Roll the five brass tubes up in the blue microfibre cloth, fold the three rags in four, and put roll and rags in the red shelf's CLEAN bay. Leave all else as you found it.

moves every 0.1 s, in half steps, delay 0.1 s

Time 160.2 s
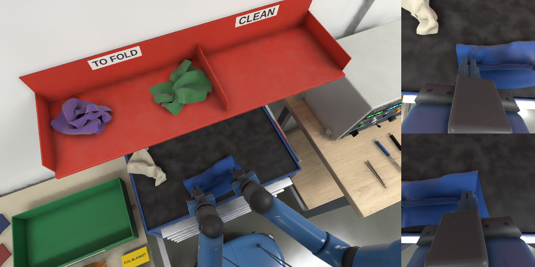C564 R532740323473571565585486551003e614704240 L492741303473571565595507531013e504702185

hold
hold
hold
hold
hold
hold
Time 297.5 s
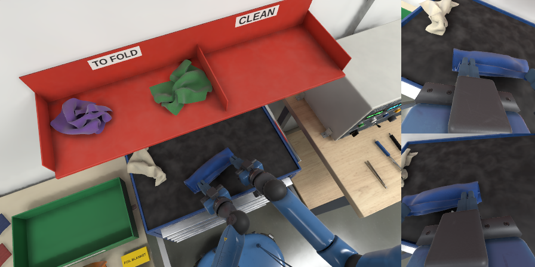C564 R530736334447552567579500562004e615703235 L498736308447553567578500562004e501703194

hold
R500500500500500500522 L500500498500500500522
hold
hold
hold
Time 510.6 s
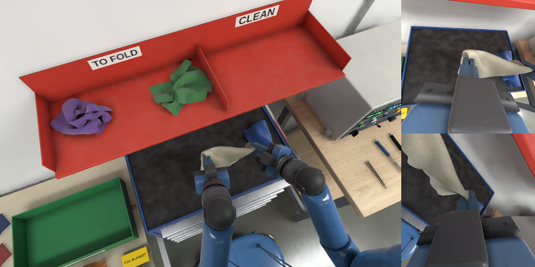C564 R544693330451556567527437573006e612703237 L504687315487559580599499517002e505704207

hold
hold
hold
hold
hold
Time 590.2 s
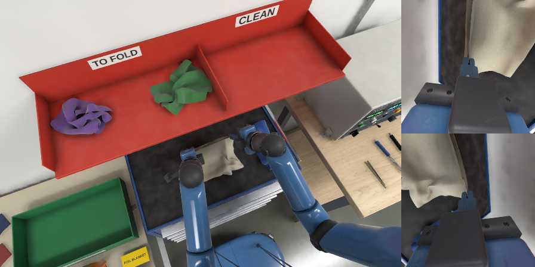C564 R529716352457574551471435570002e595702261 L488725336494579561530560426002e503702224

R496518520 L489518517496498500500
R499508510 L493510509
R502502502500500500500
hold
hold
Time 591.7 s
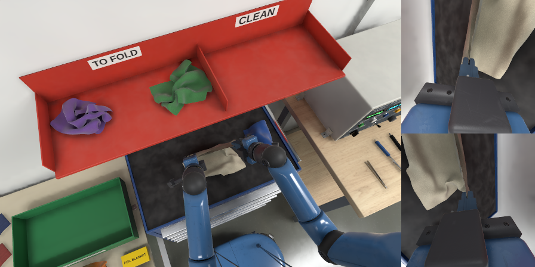C564 R533727346457573553472434569002e601704251 L490733332492576564529563428002e504703216

R520530474504502500500 L508520475504500504500
R518530474504502500500 L506520477506498503500
R516528476504504500500 L504520480507498505500
R516528478504504500500 L504520482505498506500
R516528480 L503518484504498504500
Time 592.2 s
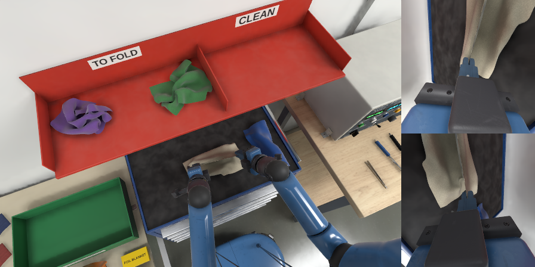C564 R537735339457571556473431567002e608704242 L493738326491572568528568432002e505704206

R517528482502502500500 L503518484
R515526485504502500500 L503520486502498504500
R513524487 L501518488
R511520487 L499516488
R509518489 L499514490
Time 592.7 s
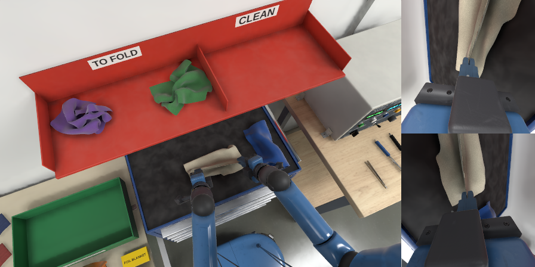C564 R539742335458569558473429565002e612703237 L495743322490570571527570434002e505704201

R509514493 L497510494
R508508497
L496502498
hold
hold
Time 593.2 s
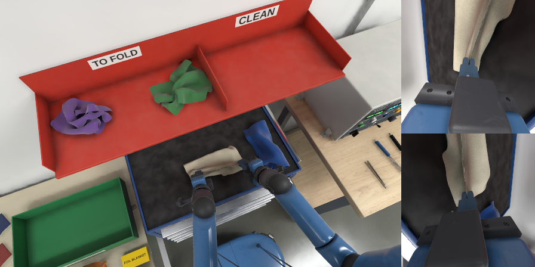C564 R540744334457569558473429565002e613703236 L496745321490570571527570434002e505704200

R500500500500500500500 L500500500500500500500
hold
hold
hold
R500500500 L500500500500500500500
hold
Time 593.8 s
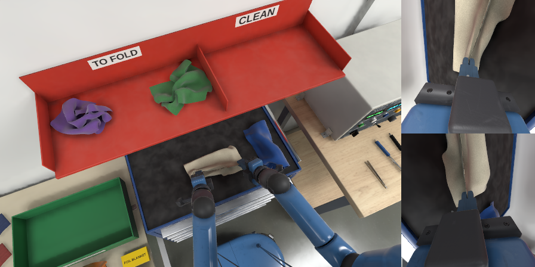C564 R539744334457569558473429565002e613703236 L496745321491570571528570434002e505704200

hold
hold
R500500500 L500500500500500500500
hold
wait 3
R502500500500500500515 L500498500500500500514
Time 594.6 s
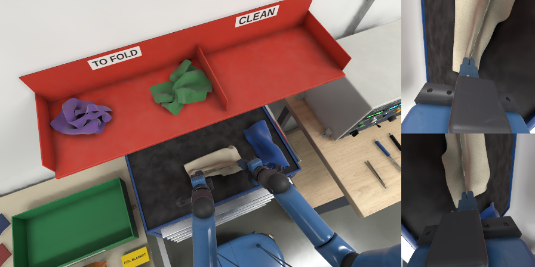C564 R539745334457569558473429565002e613703236 L496745321492570571528570434002e506704200

R502500500500500500511 L500498500500500500511
hold
R500498500
L500500500
hold
hold
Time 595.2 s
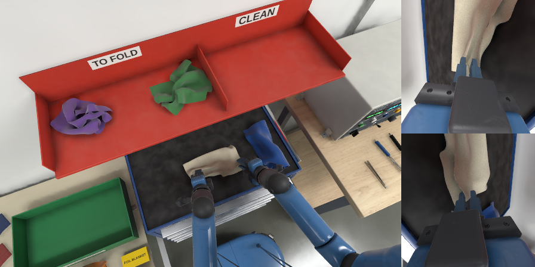C564 R539744334457569558473429565013e613703236 L496745321492570571528570434013e506704200

hold
R510498495498500498500 L493496495498498504500
R519494492496502498500 L489494489495498507500
R523490492494502499500 L489490485494498505500
R523486492492500499500 L488484483494498501500
R523478490490500501500 L484476477493498495500
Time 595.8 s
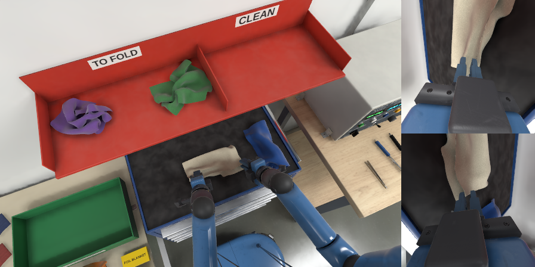C564 R543743333459571556473431567013e613703234 L494743319489572569527569433013e506704199

R523470490488502505500 L479470472495498488500
R525466490487504509500 L477468468497498484500
R527464490487504511500 L477466468496496482500
R527464490485508513500 L477464470498490482500
R527464490483514514500 L476464474500486480500
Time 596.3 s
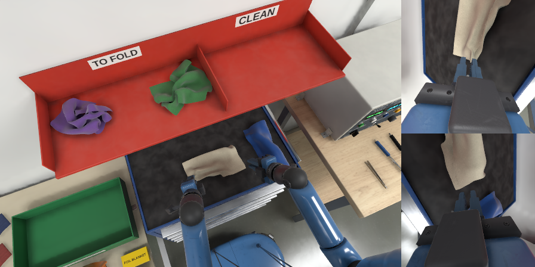C564 R550735330455575549478438575013e613703231 L489735311496575565536562431013e507704196

R527464492483518516500 L476464476500484478500
R528466494483518516500 L476464478498482478500
R524472494487514513500 L480472482498484480500
R516480495491512509500 L487480485501490486500
R508490497494506505500 L493490493499494494500
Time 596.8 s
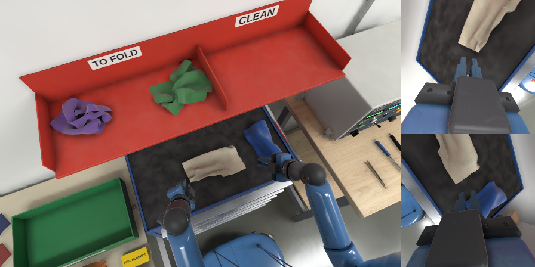C564 R557726327451575545498448586013e611702228 L483726305501576565558553437013e509703195

L498496498
R500498500 L500498500500500500500
hold
hold
L505502506498494496540
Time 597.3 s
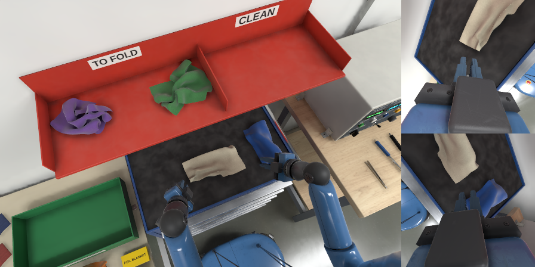C564 R558724327451575544502450587013e611702228 L482724304502576565561551439013e510703195

L511504511495488492540
L517508515491482491540
L522510518489478489540
L522508522491476487540
L522508520491474487527
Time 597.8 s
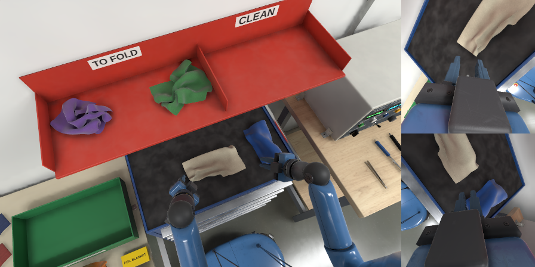C564 R558724327451575544502450587013e611702228 L486726307499580560573541446044e507704198

R500500500 L524508520489476487500
L524510520489476487500
L522508520491476487500
L524508520491476487500
L522512520489476489500
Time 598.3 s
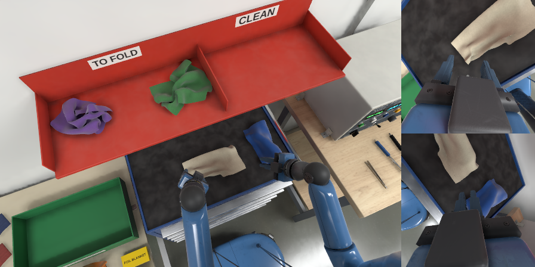C564 R558724327451575544502450587013e611702228 L492729313496586551589526463064e505704207

L520512522487476491500
L520512524487476491500
L520512522487474491500
L520512522487474491500
L520512522489476491500
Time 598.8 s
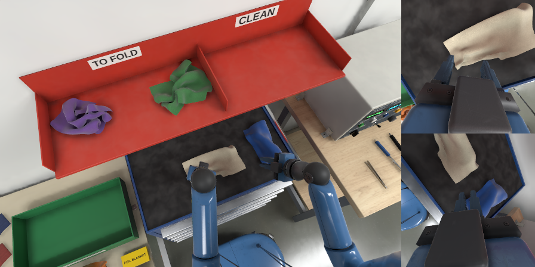C564 R558724327451575544502450587013e611702228 L498733319493592539598515484064e505703219

L520512522489476491500
L520512522487474489500
L520512522487474489500
L522512522489476491500
L522512522489476491500
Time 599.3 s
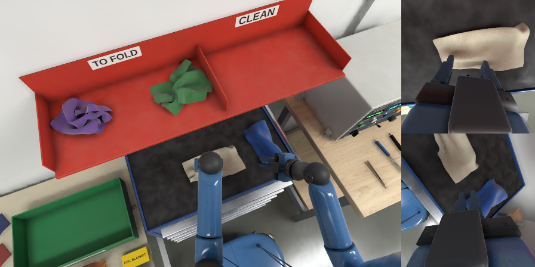C564 R558724327451575544502450587013e611702228 L504736326493596526600505507064e506700232

L520512522487474491500
L520518522487474491500
L520524522487476493500
L516526519490482495500
L509522515492486497500
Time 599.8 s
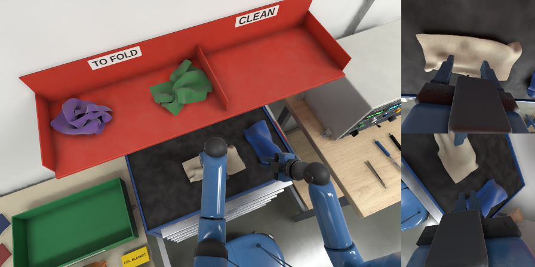C564 R558724327451575544502450587013e611702228 L509742332496599513595500530064e507695245

L505512508496492498500
L502504502
hold
hold
L498502500
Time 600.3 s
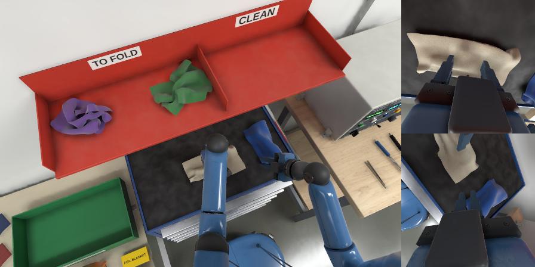C564 R558724327451575544502450587013e611702228 L510744334496599510594500535064e508693249

L498508500
L500512500
L500514500
L500512500
L500510500
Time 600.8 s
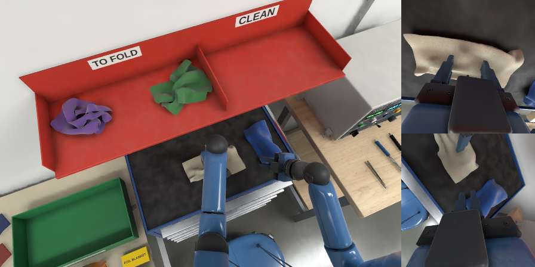C564 R558724327451575544502450587013e611702228 L510747334496599510594500535064e508693248

L500508500
L500504500
L500502500
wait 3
L500504500
L500506500
L500508500
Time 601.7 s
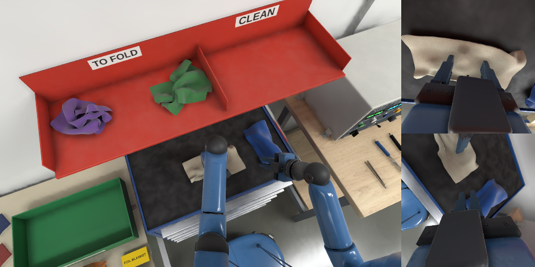C564 R558724327451575544502450587013e611702228 L510749334496599510594500535064e508693248

hold
hold
L500508500500500500496
hold
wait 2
L500508500500500500496
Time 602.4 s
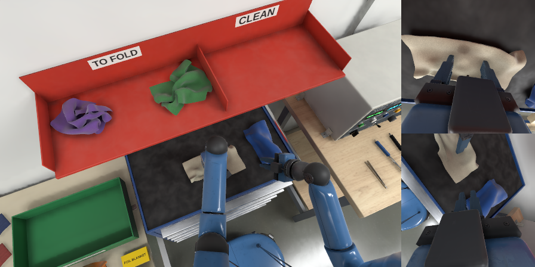C564 R558724327451575544502450587013e611702228 L510749334496599510594500535061e508693248

hold
L500506500500500500496
hold
L500508500500500500496
hold
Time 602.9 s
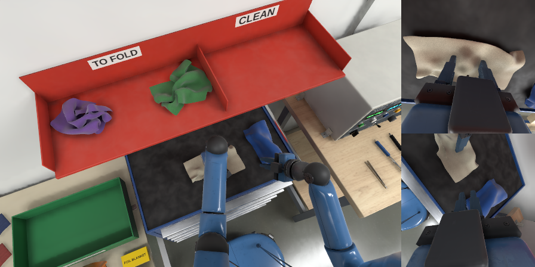C564 R558724327451575544502450587013e611702228 L510749334496599510594500535054e508693249

L500508498500500500496
hold
L498506498498500500496
hold
L500508500500500500496
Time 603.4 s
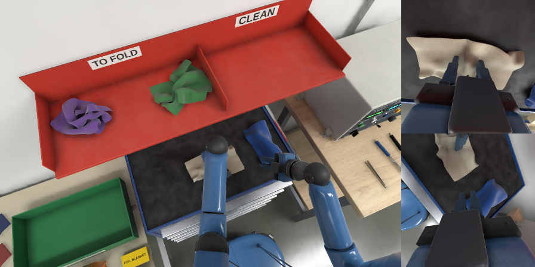C564 R558724327451575544502450587013e611702228 L510749334496599510594500535043e508693249

hold
L498508498500500500496
hold
L500508498500500500496
hold
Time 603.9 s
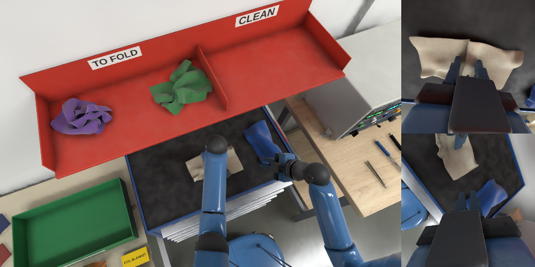C564 R558724327451575544502450587013e611702228 L510749334496599510594500535035e508693249

L500508498500500500496
hold
L500508498500500500496
hold
L500506500498500500496
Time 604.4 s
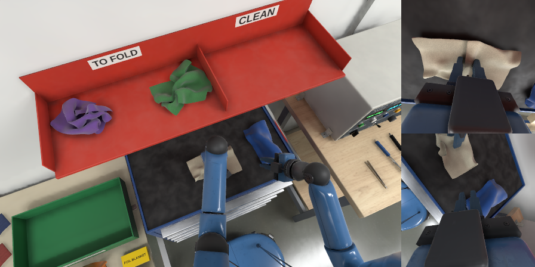C564 R558724327451575544502450587013e611702228 L510749334496599510594500535025e508693248

hold
L500508500500500500496
hold
L498506498500500500496
hold
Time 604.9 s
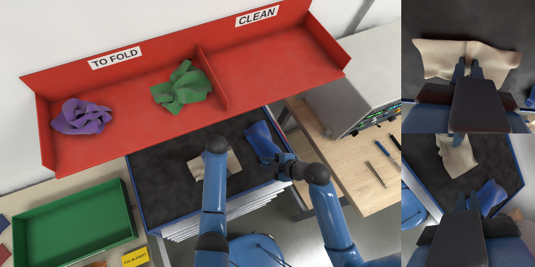C564 R558724327451575544502450587013e611702228 L510749334496599510594500535019e508693249

L500508498500500500496
hold
L500508498500500500496
hold
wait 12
L500496498500500500495
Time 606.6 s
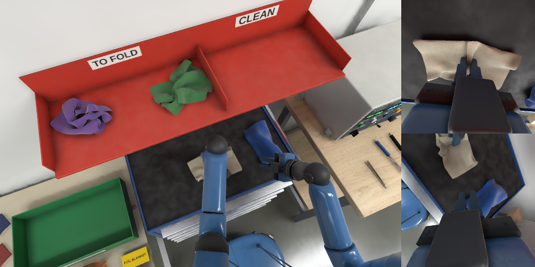C564 R558724327451575544502450587013e611702228 L510749334496599510594500535012e508693249

L500484496
L502474496
L502470496
L501470494
L501468490500504500500
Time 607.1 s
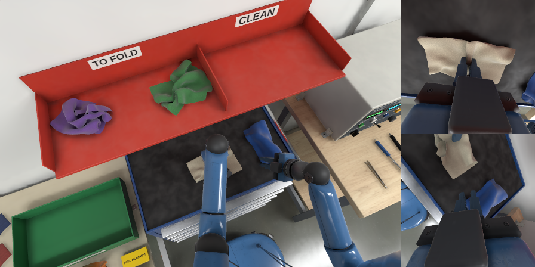C564 R558724327451575544502450587013e611702228 L510743333496599510594500535011e508694248

L501466486502514502496
L501462484506524503500
L500460480509528505497
L500462478507530505500
L498464480507530505500
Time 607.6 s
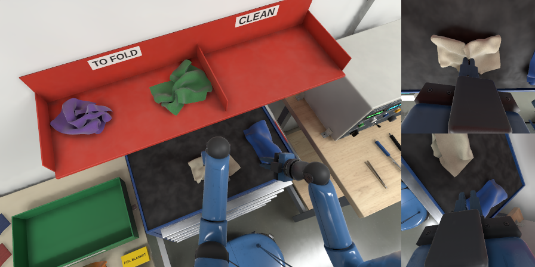C564 R558724327451575544502450587013e611702228 L511733329496599516599502516002e508696243

L494470482507528507500
L489476485507528509497
L485482485507528509500
L483486487507528509500
L481488486507528509500
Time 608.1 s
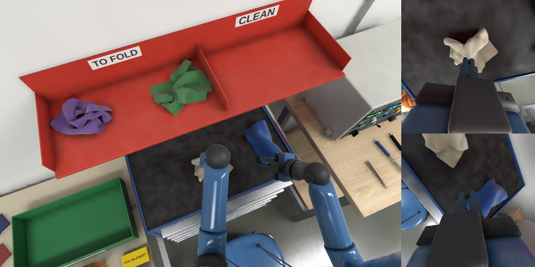C564 R558724327451575544502450587013e611702228 L508725324494597524599509489002e507698237

L481486486507528509500
L483486487507528509500
L483486487507528509500
L483486485507528511500
L483486487507528511500
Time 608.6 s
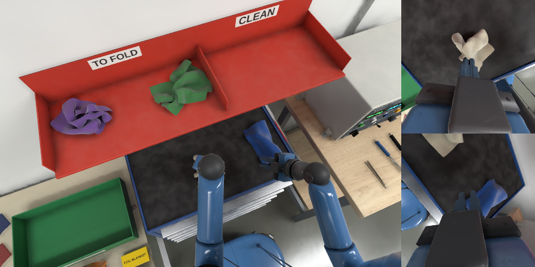C564 R558724327451575544502450587013e611702228 L503722320493594532591519464002e506701230

L481486488507528509500
L475488486507526509500
L469490487505526512500
L461492487505526514500
L453496488505526516500
